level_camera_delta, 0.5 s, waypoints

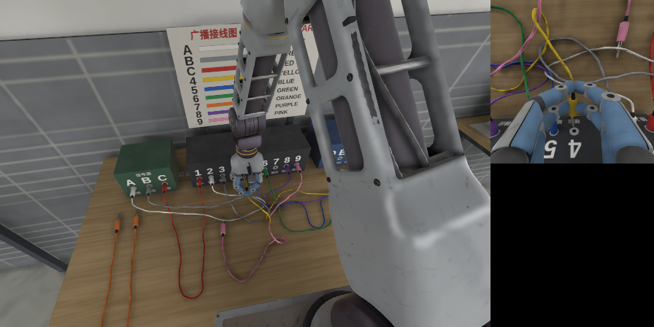R 6 577 436, 1 100 -7, -98 0 -18, 0, tips 19 -2 146, 18 7 146, -18 12 145, -18 -10 145. Base. Head -10 47. Camera 637, 0 73 68, 100 0 0

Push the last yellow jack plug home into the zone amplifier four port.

R497508504500500500500t500530479i500457468m500459472r500540472 B500500500
